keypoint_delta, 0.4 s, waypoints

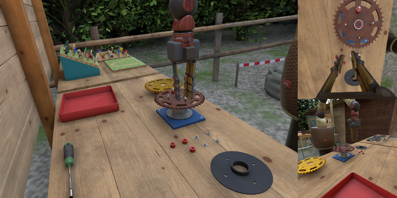R 98 273 628, -1 100 -1, 93 1 36, 28. Base. Camera 435, -3 41 91, 100 8 0

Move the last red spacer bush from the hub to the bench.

R485511660500499502500499502 B500500500
